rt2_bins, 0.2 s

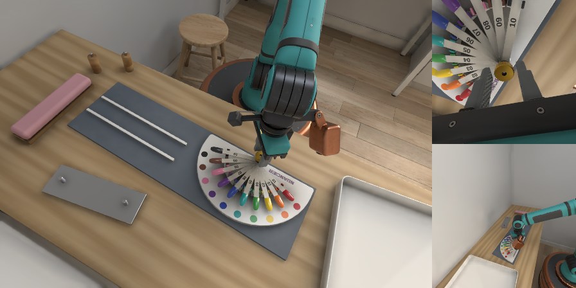R 588 -14 78, 0 -1 -100, -93 -36 0, 36. Camera 959 -97 653, -55 -5 -84, -20 98 7

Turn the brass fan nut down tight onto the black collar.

0 128 128 128 130 128 141 217
